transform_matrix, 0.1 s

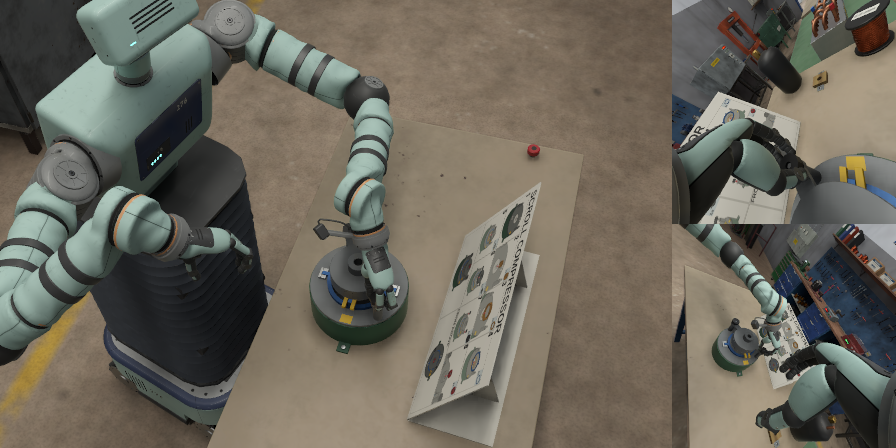R 435 -243 381, 0 0 -100, 64 77 0, 55, tips 12 5 105, 18 72 105, 3 73 106. L 591 -32 138, 0 0 -100, -84 54 0, 19, tips 19 -22 104, 21 -54 105, 3 -54 105. Base. Camera 980 -699 1367, -35 50 -79, 84 54 -4
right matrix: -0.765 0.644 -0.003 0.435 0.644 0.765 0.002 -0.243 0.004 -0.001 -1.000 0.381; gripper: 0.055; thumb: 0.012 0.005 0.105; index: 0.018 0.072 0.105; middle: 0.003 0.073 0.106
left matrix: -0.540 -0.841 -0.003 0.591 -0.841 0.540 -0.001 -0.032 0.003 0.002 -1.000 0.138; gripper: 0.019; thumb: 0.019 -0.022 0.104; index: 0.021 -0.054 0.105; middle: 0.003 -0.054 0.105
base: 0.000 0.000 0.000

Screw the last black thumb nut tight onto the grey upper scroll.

right matrix: -0.765 0.644 -0.003 0.435 0.644 0.765 0.001 -0.243 0.003 -0.002 -1.000 0.381; thumb: 0.012 0.006 0.105; index: 0.018 0.073 0.105
left matrix: -0.652 -0.758 -0.004 0.591 -0.758 0.652 0.001 -0.032 0.002 0.003 -1.000 0.139; gripper: 0.004; thumb: 0.011 -0.054 0.089; index: 0.017 -0.036 0.097; middle: 0.004 -0.045 0.101
